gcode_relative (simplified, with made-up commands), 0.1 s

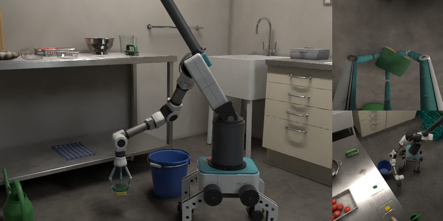R 597 -222 151, 1 0 -100, -13 99 0, 56, tips 0 -28 200, 33 19 200, -32 18 200. Base. Camera 262 1716 1050, 3 -98 -21, -100 -3 1

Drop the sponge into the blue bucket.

G91 G1 X2.3 Y-1.9 Z11.5 A0.0 B0.0 C0.0 S41.2
